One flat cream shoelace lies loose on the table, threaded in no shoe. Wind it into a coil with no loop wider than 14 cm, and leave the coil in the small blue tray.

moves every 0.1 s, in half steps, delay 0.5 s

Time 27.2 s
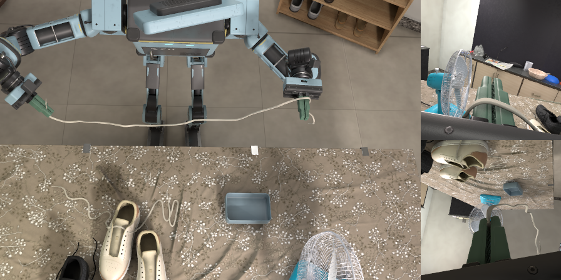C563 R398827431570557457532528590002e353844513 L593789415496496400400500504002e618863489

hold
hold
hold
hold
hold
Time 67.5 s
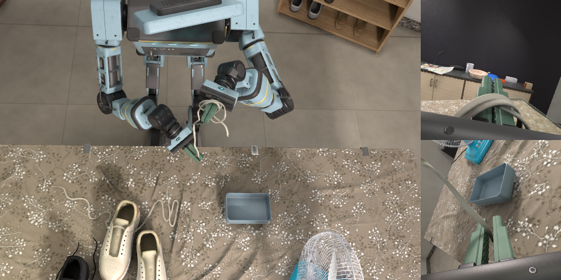C563 R521888420569543442430558459002e432906492 L519791411460482410409500541002e591860467

hold
hold
hold
hold
hold
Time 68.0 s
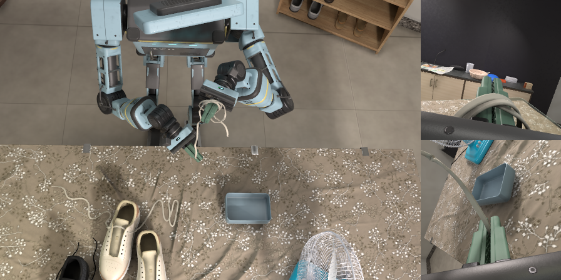C563 R520888420569543442430558459002e432906492 L519791411460482410409500541002e591860467

hold
hold
hold
hold
hold
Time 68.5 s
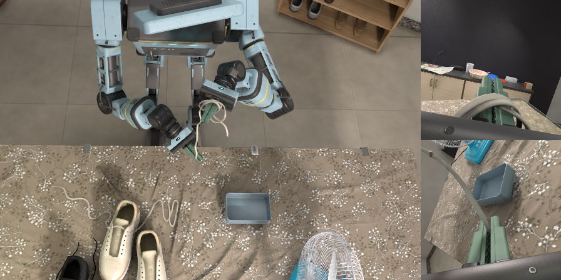C563 R520888420569543442430558459002e432906492 L519791411460482410409500541002e591860467

hold
hold
hold
hold
hold
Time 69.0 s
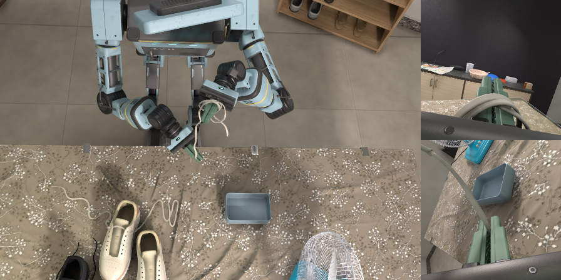C563 R520888420569543442430558459002e432906492 L519791411460482410409500541002e591860467

hold
hold
hold
hold
hold
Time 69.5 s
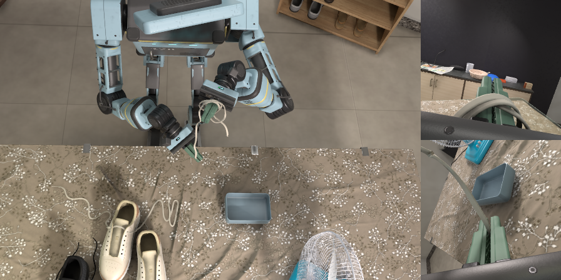C563 R520888420569543442430558459002e432906492 L519791411460482410409500541002e591860467

hold
hold
hold
hold
R500498500498498502500
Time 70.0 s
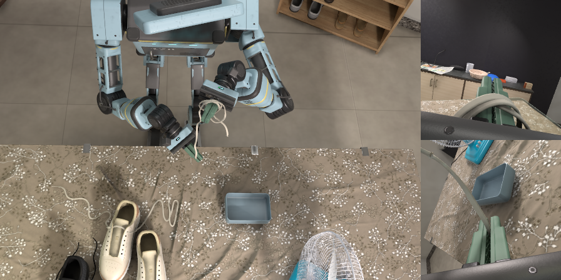C563 R520888420569543442430558459002e432906492 L519791411460482410409500541002e591860467

R499484496490494508500 L503502505
R497468491481490517500 L505504507
R498454487471486525500 L508508510e517500507
R499446486466482533500 L510510512500502500500e521502510
R497432481458476539500 L514508515e520508512
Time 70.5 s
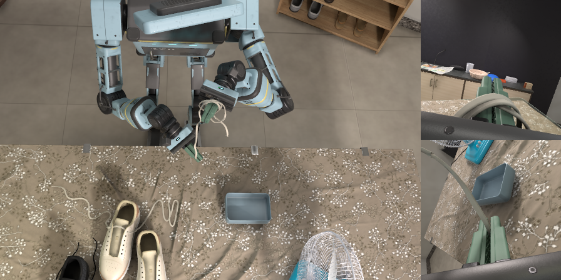C563 R520888420569543442430558459002e432906492 L519791411460482410409500541002e591860467

R496424479454472543500 L515510517500502500500
R496418477449470546500 L515512519498502500500
R496414477449470550500 L517512519500504500500
R496412477450468550500 L517512517
R498410477453466547500 L515512517500502500500
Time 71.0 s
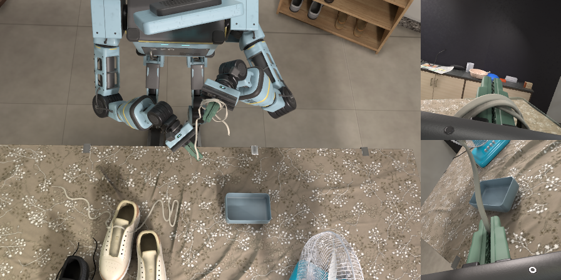C563 R520878417568543440427535442002e429899482 L520792413459482410409500542002e594860469

R501412482458464539500 L511512516498502500500
R505410485463462534500 L512512514500504500500
R510412488469458527500 L508514514500504500500
R512410488472456521500 L508512512
R512410490474454520500 L506512511500502500500
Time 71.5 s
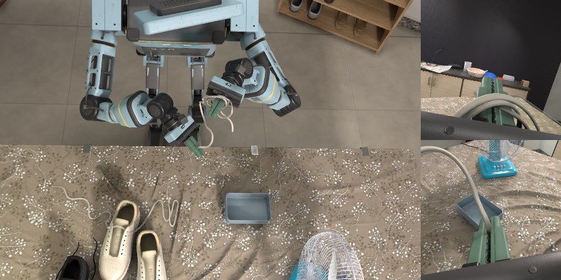C563 R519854411565545439448467421002e422869462 L525796419457482412410500544002e600864474

R512410492474454518500 L506512511
R516410493473454516500 L502514513500504500500
R520414491475456516500 L496516511
R534422492481460515500 L480518511500506500500
R548430492489466514500 L462520509500508502500
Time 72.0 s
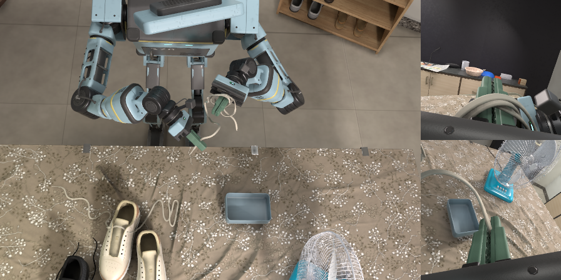C563 R521830407574546451491434425002e422846456 L527799422455482413411500546002e604867478

R556450496496476513500 L452520508500508502500e472516489
R555464500500484512500 L450518505500506500500
R548474506500488510500 L454516498500506500500
R531484532501494508500 L468510472
R508494556501498504500 L491506450500502500500
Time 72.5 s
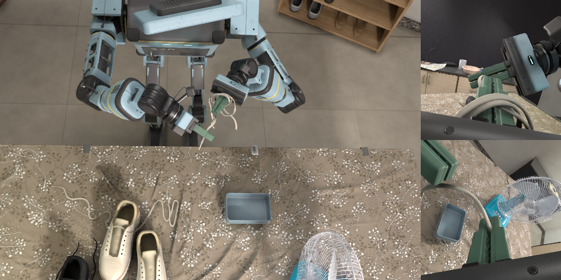C563 R528807405583549474528422444002e437825456 L525803425451482415413500550002e603871479

R467502559 L524500445
R436508554e421546478 L553498451e549484523
R424518550e418552481 L569492455500498500500e556478526
R427528546504502499500 L568488459500496500500e545476522
R433546533516518493500 L553490467502494498500
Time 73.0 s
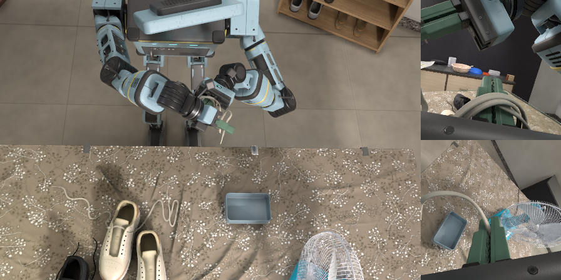C563 R540799410580557484543425449002e449814460 L515807422447481417416500554002e596874476

R444562518527536483500 L535492474503494496500
R462578506539552472500 L513496482505496495500
R479584494549560464500 L498500489507498495500
R490588488554560457500 L487502496507498497500
R496586487553556455500e478610520 L482504499507498497500
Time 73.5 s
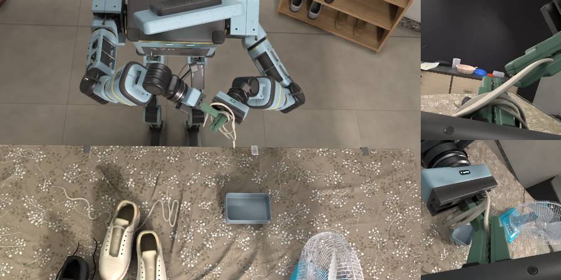C563 R524803423581556483540426446002e427828456 L529806410449481416415500552002e608869482

R502586486553548451500 L475504502505496497500
R509582485554538447500 L471504503502496498500
R513576484552526448500 L467504502502496500500
R515572486547518451500 L467504504500496500500
R514564488542514457500 L471502505500496500500
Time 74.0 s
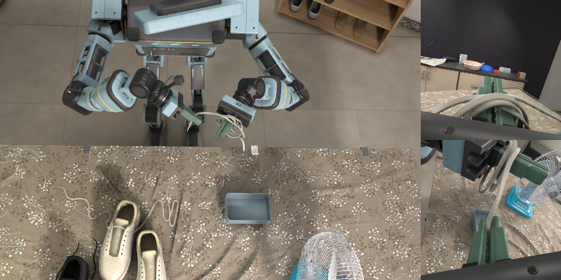C563 R516824423582543463486452413002e414853459 L530805407450487414413500550002e607865479

R512554490537510464500 L475502504500496500500
R510542492530506471500 L479502502e486498489
R507532493522504478500 L486502501
L494500499
R502504500503502496500 L498500500
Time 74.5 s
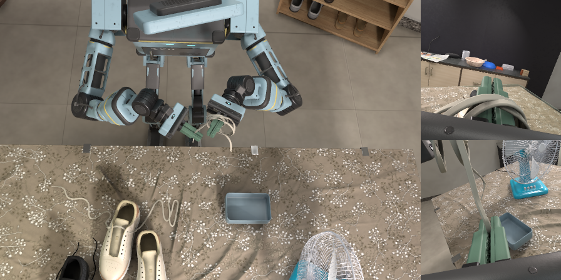C563 R519845419586524455452510413002e417882470 L522806407453490412412500547002e599867474

hold
hold
hold
hold
hold
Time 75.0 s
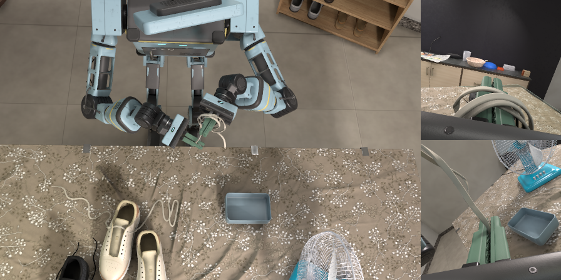C563 R521854418588515455453537420002e421891476 L518806408455490411411500546002e596866473

hold
hold
hold
hold
hold
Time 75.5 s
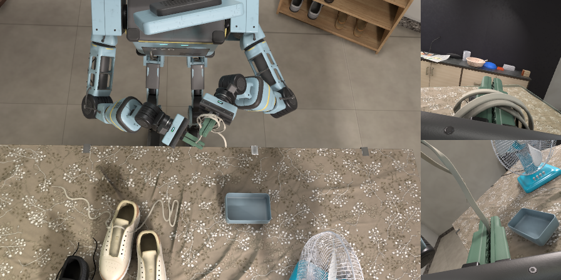C563 R521854418588515455453537420002e421891476 L518807408455490412411500546002e596866473

hold
hold
hold
hold
hold
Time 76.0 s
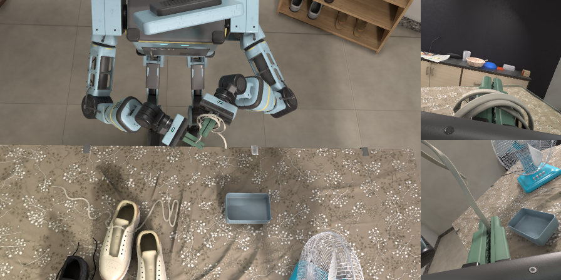C563 R521854418588515455453537420002e421891476 L518807408455490411411500546002e596866473

hold
hold
hold
hold
hold
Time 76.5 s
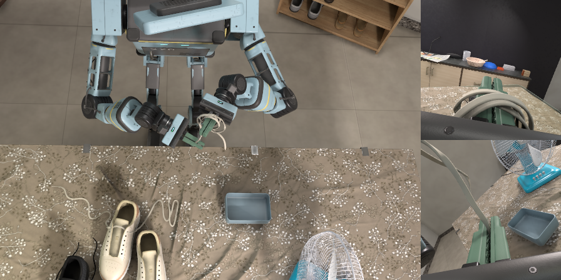C563 R521854418588515455453537420002e421891476 L518807408455490411411500546002e596866473

hold
hold
hold
hold
hold
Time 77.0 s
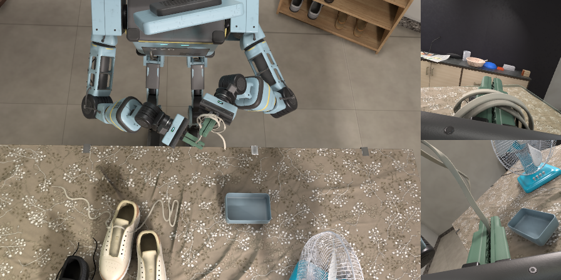C563 R521854418588515455453537420002e421891476 L518807408455490411411500546002e596866473

hold
hold
hold
hold
hold
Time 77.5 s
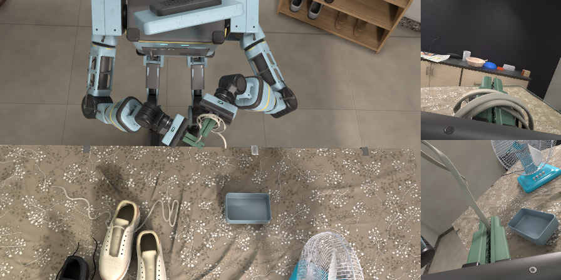C563 R521854418588515455453537420002e421891476 L518807408455490411411500546002e596866473

hold
hold
hold
hold
hold
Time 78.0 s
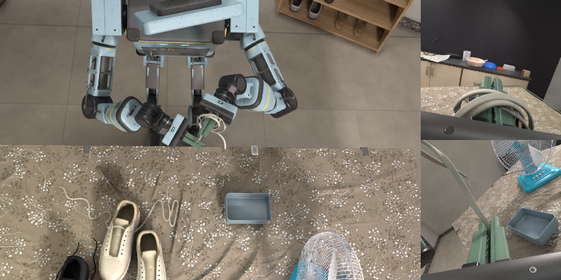C563 R521854418588515455453537420002e421891476 L518807408455490411411500546002e596866473

hold
hold
hold
hold
hold
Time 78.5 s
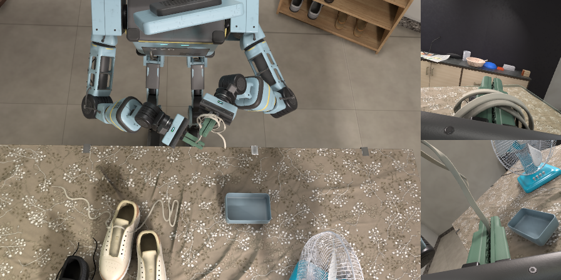C563 R521854418588515455453537420002e421891476 L518807408455490411411500546002e596866473

hold
hold
hold
hold
R500500500500500500540
R500500500500500500540
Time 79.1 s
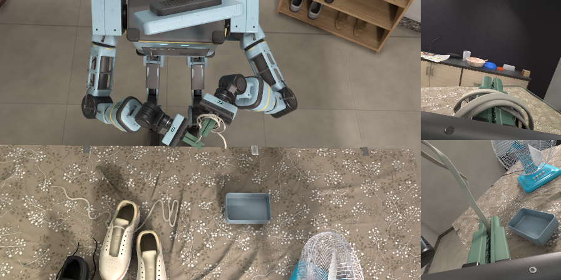C563 R521854418588515455453537420002e421891476 L518807408455490411411500546002e596866473

R500500500500500500540
R500500500500500500540
R500500500500500500529
hold
hold
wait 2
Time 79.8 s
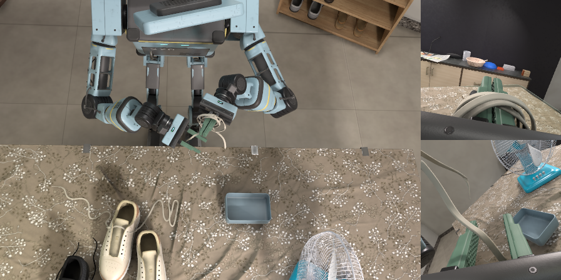C563 R521854418588515455453537420048e421891476 L518807408455490411411500546002e596866473

hold
hold
hold
hold
hold
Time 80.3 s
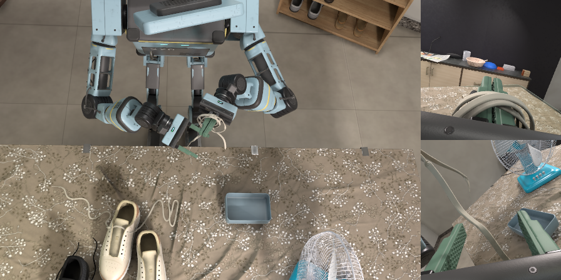C563 R521854418588515455453537420069e421891476 L518807408455490411411500546002e596866473

hold
hold
hold
hold
hold
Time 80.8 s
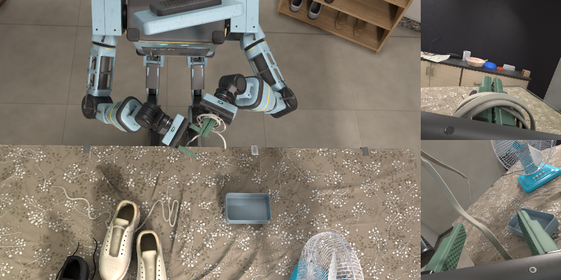C563 R521854418588515455453537420069e421891476 L518807408455490411411500546002e596866473

hold
hold
hold
hold
hold
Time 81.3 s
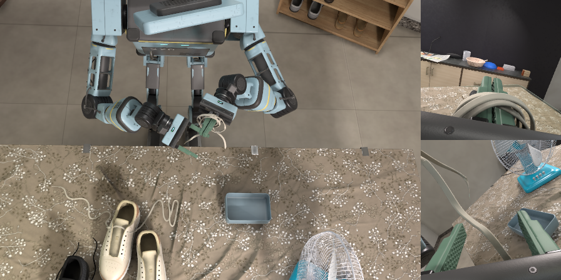C563 R521854418588515455453537420069e421891476 L518807408455490411411500546002e596866473

hold
hold
hold
hold
hold
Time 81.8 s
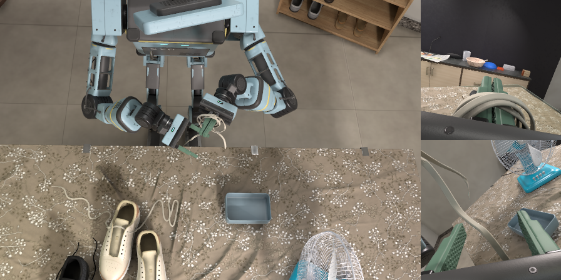C563 R521854418588515455453537420069e421891476 L518807408455490411411500546002e596866473

hold
hold
hold
R492494501503500507494
R481486503506500513487
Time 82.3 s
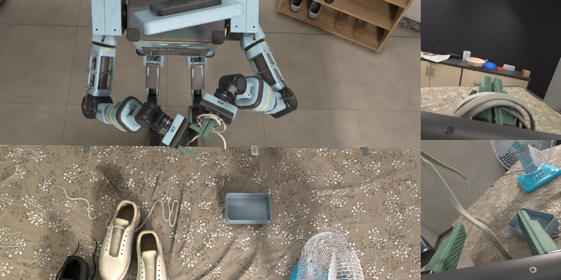C563 R521854418588515455453537420069e421891476 L518807408455490411411500546002e596866473

R475480504507500516500
R475482506509500518493
R477484504509500518500
R479486502508500514500
R487492502505500509500
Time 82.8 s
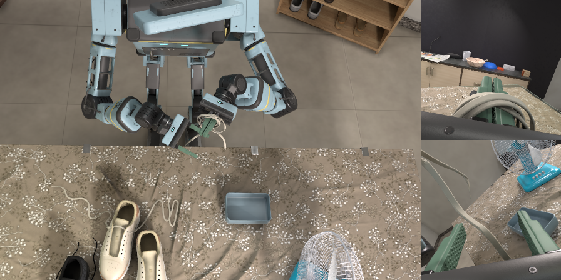C563 R520853418587519455452537421062e420889474 L518807408455490411411500546002e596866473

hold
hold
R500500498500500500460
R500500500500500500460
R500500500500500500460
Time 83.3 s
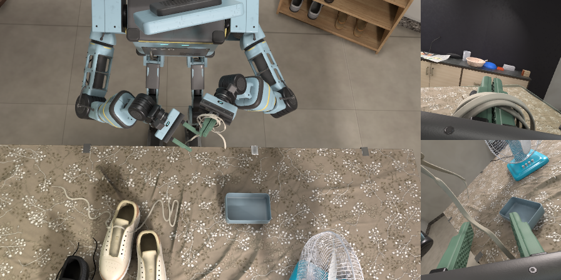C563 R514849419584534457446535423049e417881469 L518807408455490411411500546002e596866473

R500500500500500500464
hold
hold
hold
hold
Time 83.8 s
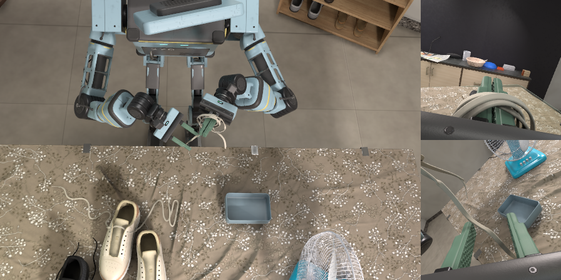C563 R513848419583535457446535423028e417881469 L518807408455490411411500546002e596866473

hold
hold
hold
hold
hold
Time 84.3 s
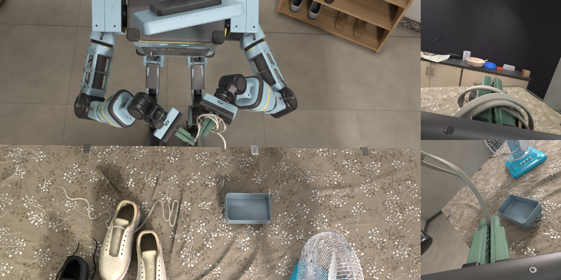C563 R513848419583535457446535423002e417881469 L518807408455490411411500546002e596866473

hold
hold
hold
hold
hold
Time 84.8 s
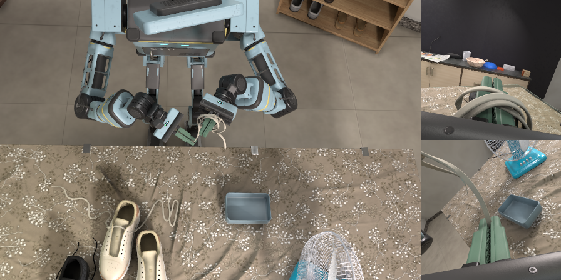C563 R513848419583535457446535423002e417881469 L518807408455490411411500546002e596866473

hold
hold
hold
R500500500498498500500
R500498498489494504500
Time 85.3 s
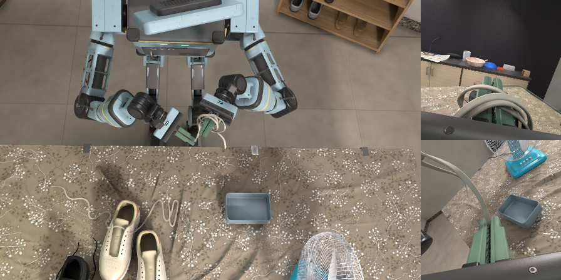C563 R513848419583535457446535423002e417881469 L518807408455490411411500546002e596866473

R501496494476490510500
R501492492465486514500
R500490490458482519500
R498490487449480522500
R500488486441478524500
R500488486435476525500 L500500500498500502500
R500484486432474527500
R501486484430474528500
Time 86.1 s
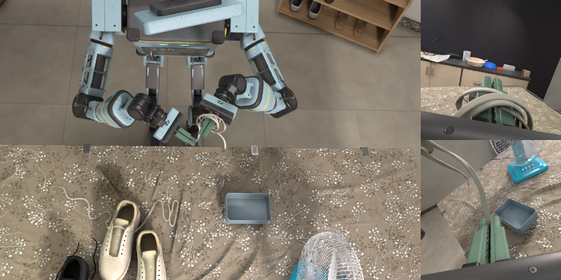C563 R514847417584533458451515414002e414877468 L518807408455490411411500546002e596866473

R501486484428476528500 L498498500500502500505
R502486486428476528500
R504486487428476528500 L500498500
R504486487428478528500 L502500500498500500500
R505486485426480528500 L500500500498502502505
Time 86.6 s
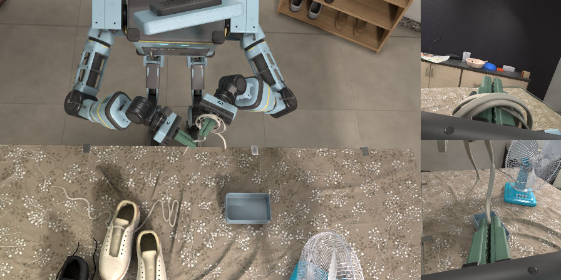C563 R514844414586528458474455415002e409869465 L518807408455488412411500546002e596867473

R506484487426480528500 L500500500
R508486487426480528500
R510486490428482528500
R510486488426482528500 L500500502498500500504
R510484488426482528500
